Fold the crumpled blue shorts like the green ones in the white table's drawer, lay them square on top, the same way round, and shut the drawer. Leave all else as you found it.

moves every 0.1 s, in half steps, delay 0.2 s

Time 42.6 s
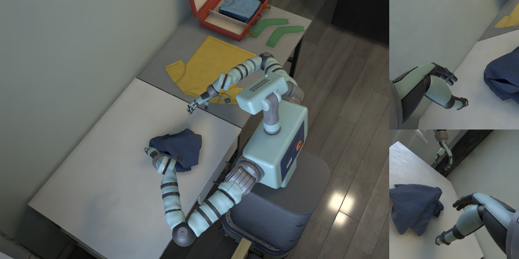C559 R487913530471595487413468462070t513499605i518580606m503582605e579895590 L434912467483596520566526429044t513489605i517432606m504432605e467887371

R561496551496486507500t500498499i500502499m500499500 L546506575492480494500
R559496547496488507500m500502500e588468497 L546508575492478494500
R554496543496490507500t500492499 L547510573495478493500
R552498539495492504500i500502500m500501500 L546510572495480493500
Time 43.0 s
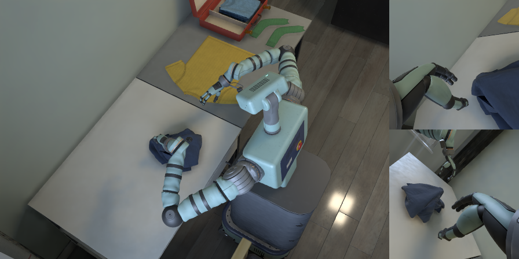C559 R500912541467592481420462454062t513503605i518577606m504579605e601886591 L444914484486598512577519439045t513489605i517432606m503431605e456894396

R548498537498492504500 L547512570496482491500
R546498533497490505500 L547516568496482491500
R545498531497490505500 L546520567496480491500e510506605
R543500530497492505500 L546524567496480491500e517506600
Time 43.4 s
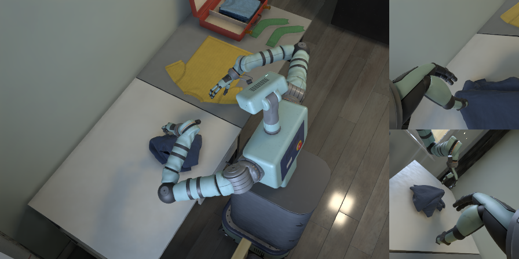C559 R510912549465591477424458451071t513498605i518581605m503581605e613883589 L453917498490599507585512449045t513490605i517432606m503431605e453895415

R540500528495492504500 L545530565497478489500
R536498522495490504500 L541540558497476489500
R529498518497490505500 L535554546497480494500
R523498512498492504500 L526564532499484497500
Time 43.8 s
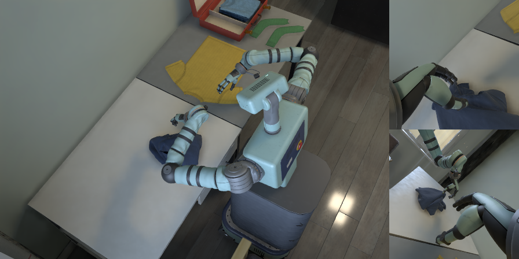C559 R520912557462588471430453447071t513498605i518581605m503581605e624889583 L464925515497600501594503465046t513490605i517432606m504431605e458896442

R514496503499494502500 L516556520501490498500
R507496499 L509542509503494499500
R503496499500498500500 L504522500
hold
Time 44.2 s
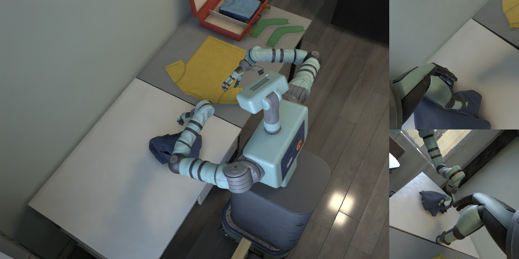C559 R524912560462587468434450444071t513498605i518581605m503581605e626891581 L469936522500600499597500475046t513490605i517432606m504431605e462900448

L501496498500500500500
R502498496 L501496498
hold
L500502496
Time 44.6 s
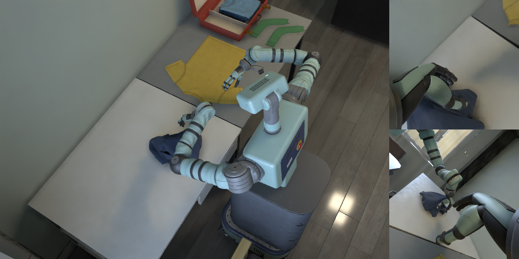C559 R524912560462587467434450444071t513498605i518581605m503581605e626892581 L470940523500600500597500477046t513490605i517432606m504431605e463902448

L501506494
L501506494
L501506494
L500508496
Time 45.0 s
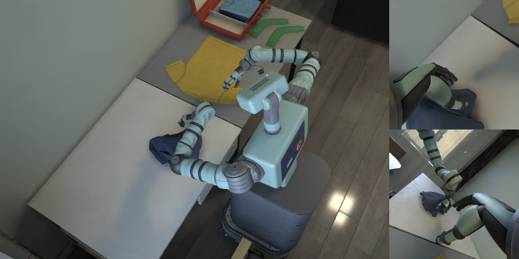C559 R524912560462586467434450444071t513498605i518581605m503581605e626892581 L470941522500600500597500477046t513490605i517432606m504431605e464903448

L500508496
L501508494
L501508494
L501508494
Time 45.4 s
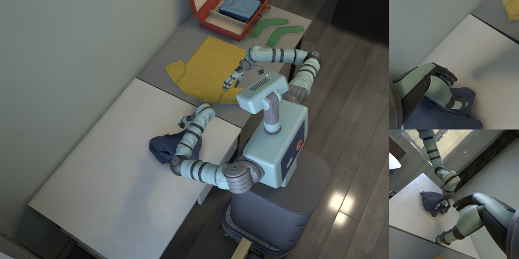C559 R524912560462587467434450444071t513498605i518581605m503581605e626892581 L470943522500600500597500477046t513490605i517432606m504431605e464905447

L500506496
L500506496
L501508494
L499508493
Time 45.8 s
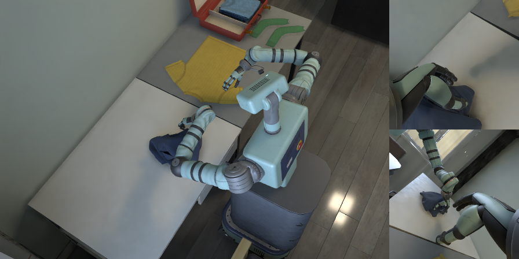C559 R524912560462587467434450444071t513498605i518581605m503581605e626892581 L470946521500600500597500477046t513490605i517432606m504431605e464906446

L498508495
L498508495
L501508494
L501506494
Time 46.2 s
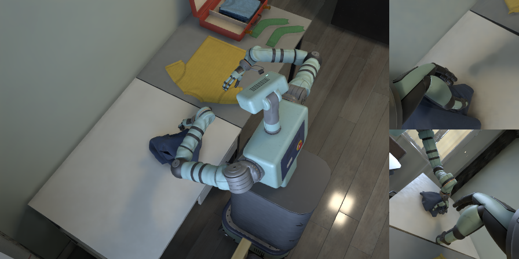C559 R524912560462587467434450444071t513498605i518581605m503581605e626892581 L469948520500600500597500477046t513490605i517432606m504431605e464907445

L500506496
L498508495
L500508496
L500508496
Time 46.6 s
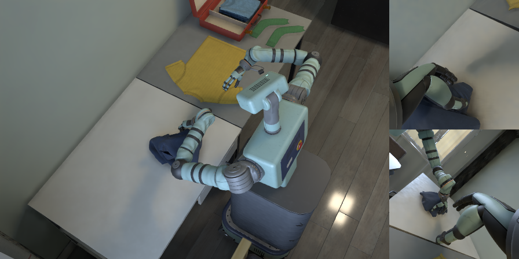C559 R524912560462587467434450444071t513498605i518581605m503581605e626892581 L469950520500600500597500477046t513490605i517432606m504431605e464908444

L500508496
L500508496
L501508498
L501508498
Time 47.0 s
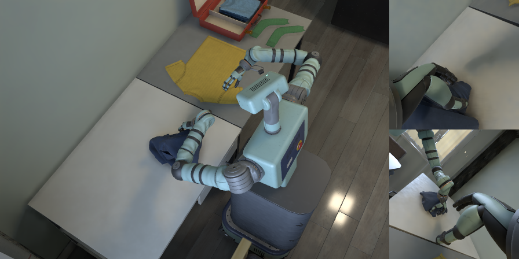C559 R524912560462587467434450444071t513498605i518581605m503581605e626892581 L469953519500600500597500477046t513490605i517432606m504431605e465909443

L501510498
L501510498
L501496498
Lm500500502
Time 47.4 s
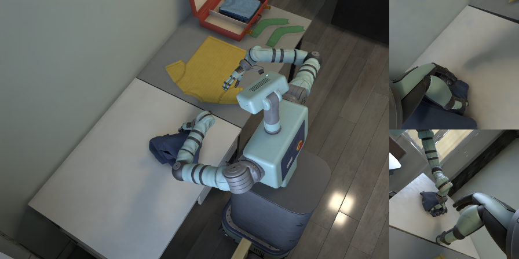C559 R525912560462586467434450444071t513498605i518581605m503581605e626892581 L469955519499600500597501477046t512490605i517432605m503432604e465910443

L499498497
Lt500500499
Lm500499501
hold
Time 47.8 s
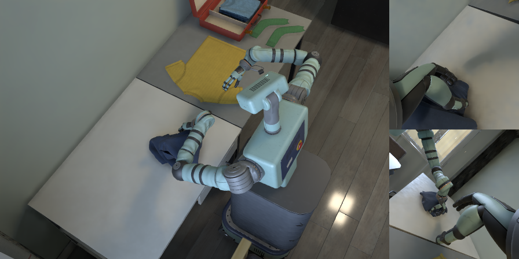C559 R524913560462587467434450444071t513498605i518581605m503581605e626892581 L469954519500600500597500477046t513490605i517432605m503432605e465910443

Lm500499500
hold
Lt500500501
hold
Lt500499501
L502500496t500498500i500502500m500501500
Lt500496500
Lt501484498i500510499m500506499
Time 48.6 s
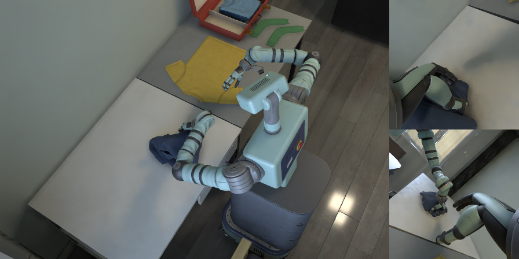C559 R524912560462586467434450444071t513498605i518581605m503581605e626892581 L469954519500600500597500477044t513489605i517432606m504432605e465910443

Lt502473493i500518496m500510498
L499500497t503469490i500521494m500513497
Lt502478492i500516495m500511498
Lt501493498i500508499m500506500
Lt500501501i500504500m500503501
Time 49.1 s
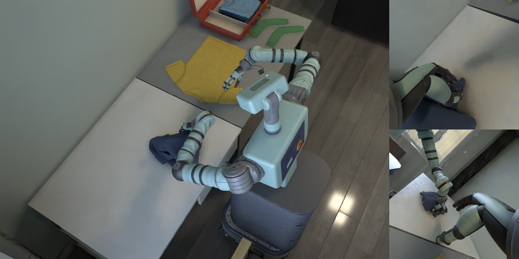C559 R524912560462587467434450444071t513498605i518581605m503581605e626892581 L469955519500600500597500477010t514467600i517447603m504442603e465910443

Lt500502502i499503501
L501502498t499503502i500501501m500501501
Lt499509503i500496501m500499501
L502500496t499504502i500497501
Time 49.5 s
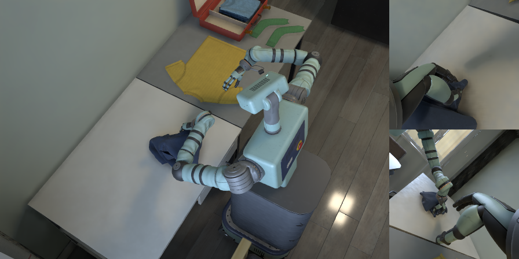C559 R524912560462586467434450444071t513498605i518581605m503581605e626892581 L469954519500600500597500477008t514468602i517449604m503446604e465910443

Lt500495499i500503499m500501500
Lt501486496i500509498m500503499
L501502498t502484494i500510497m500504499
Lt503477489i499515494m500507497
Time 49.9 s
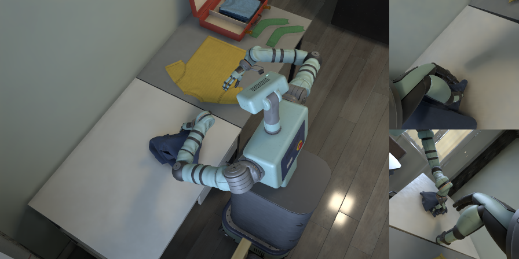C559 R524912560462586467434450444071t513498605i518581605m503581605e626892581 L469954519500600500597500477011t513471603i518448604m503446604e465910443

Lt504476487i499517492m500508497
hold
Li498518492m501508497
L504500497t503478488
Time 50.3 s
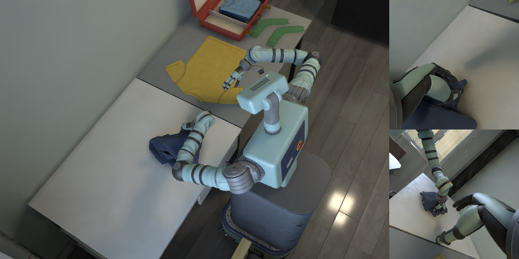C559 R524912560462587467434450444071t513498605i518581605m503581605e626892581 L469955519500600500597500477003t513464601i519450604m503448603e465910443

hold
Lm500508497
Lt505477488i503519492
L501496498
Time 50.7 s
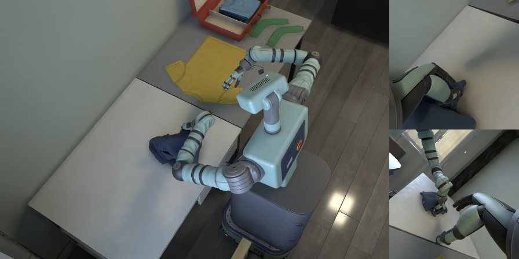C559 R524912560462586467434450444071t513498605i518581605m503581605e626892581 L469955519500600500597500477003t511464601i514449604m504449603e465910443

L501486498500502500500t504477488m500509497
L501474498501504503500
L502456496501508503500t504476487i494517492
L502438496501512503500m501510496
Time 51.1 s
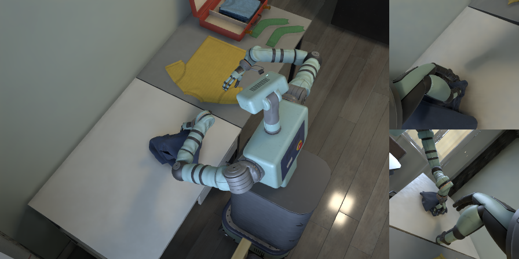C559 R524912560462587467434450444071t513498605i518581605m503581605e626892581 L469952519499600500597501475002t513465602i523452604m503448604e465909443

L500430496502514505500
L500428496502514505500i494518492
L502434496503516506500t504475487
L501440494506520510500
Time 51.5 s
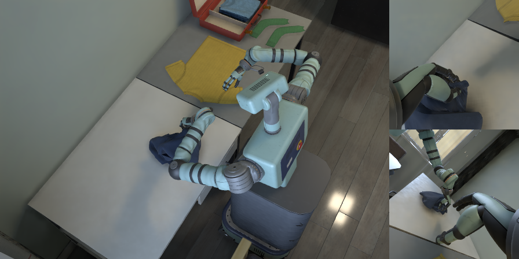C559 R524912560462586467434450444071t513498605i518581605m503581605e626892581 L469938519496600502594504466002t513464602i522451604m504449605e461903442

L500446491508520511500t504475486i494519491m500511495
L500450491508522511500t504475486
L498454490508522511500
L498454487508522511500i496521490m501511495
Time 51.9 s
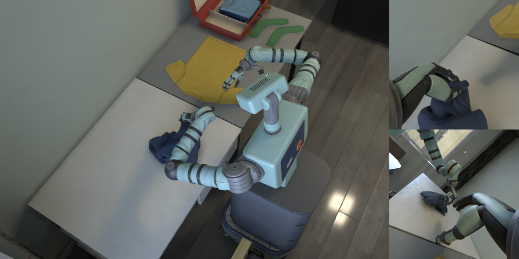C559 R524912560462586467434450444071t513498605i518581605m503581605e626892581 L469926518489599508587513452002t512464602i520450605m503449605e458898438

L498456487508522511500
L499458486510522512500
L497458485510520512500t505475486
L495458484508520511500
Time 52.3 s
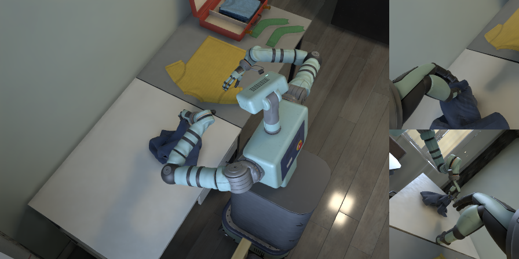C559 R524912560462586467434450444071t513498605i518581605m503581605e626892581 L468917516482597517576524439002t512464602i519450605m504449605e455895431

L495456484508522511500e488474459
L496454482508522511500
L496452482510520510500
L497452480513520509500
